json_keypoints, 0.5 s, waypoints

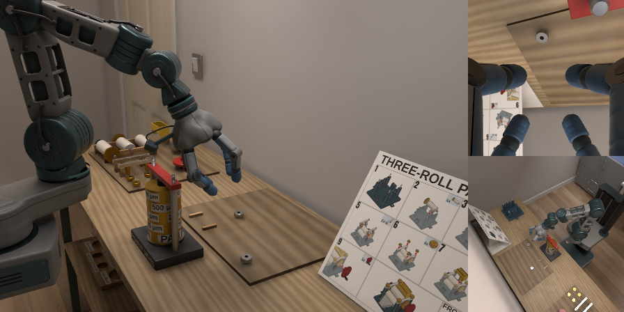R 499 -127 204, 38 -25 -89, 84 50 21, 59, tips 0 -39 157, 39 0 157, 0 39 157, -39 0 157. Base. Camera 77 -904 562, 48 82 -33, 87 -50 1
{"arm": {"points": [453.9, -96.8, 310.6, 466.2, -147.1, 195.4, 532.2, -107.3, 212.0], "thumb": [0.0, -39.0, 157.1], "index": [39.3, 0.0, 157.0], "middle": [0.0, 38.8, 157.1], "ring": [-39.1, 0.0, 156.9]}, "base": [0.0, 0.0, 0.000]}

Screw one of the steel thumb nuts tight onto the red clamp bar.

{"arm": {"points": [485.5, -131.4, 235.4, 501.8, -190.4, 124.9, 539.8, -121.4, 121.8], "thumb": [0.0, -38.9, 157.1], "index": [39.5, 0.0, 156.5], "middle": [0.0, 39.4, 157.0], "ring": [-39.5, 0.0, 156.8]}}
